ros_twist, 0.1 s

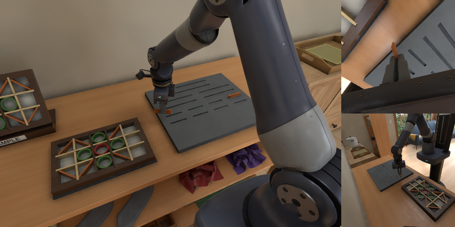R 547 93 87, 0 -1 -100, 87 -49 1, 5. Base. Camera 6 302 605, 67 -30 -68, -41 -91 0

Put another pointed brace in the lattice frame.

twist: {linear: {x: 0.015, y: 0.238, z: -0.005}, angular: {x: -0.03, y: 0.01, z: -0.34}}
gripper: {position: 0.000}
cmd_vel: {linear: {x: 0.000, y: 0.000}, angular: {z: 0.00}}
